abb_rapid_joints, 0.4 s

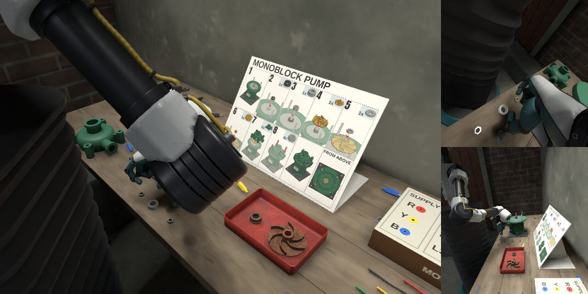R joints -31 41 121 72 -71 -60, 185 -251 60, -17 5 -98, 27 96 0, 25, tips 16 19 107, 17 74 108, 7 44 74, -10 40 66, -22 39 59. Torso joints 443. Base. Camera -415 -436 592, 82 1 -57, 1 -100 -1
MoveAbsJ [-31.4,41.5,120.9,71.9,-70.8,-59.6], vmax, fine, tool0;
g_MoveTo 24.6;
Set_thumb [16.5,19.3,106.6];
Set_index [16.8,74.1,107.7];
Set_middle [6.6,43.8,74.4];
Set_ring [-10.0,40.2,66.0];
Set_little [-21.5,39.3,59.4];
Set_torso [442.8];
Set_base [0.0,0.0,0.0];

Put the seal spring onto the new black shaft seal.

MoveAbsJ [-31.4,41.3,119.5,72.1,-70.4,-61.0], vmax, fine, tool0;
Set_thumb [16.7,20.1,106.6];
Set_index [16.9,74.1,107.7];
Set_middle [6.7,43.8,73.6];
Set_ring [-9.9,40.2,65.6];
Set_little [-21.1,39.1,59.4];
Set_base [-0.1,0.0,0.0];
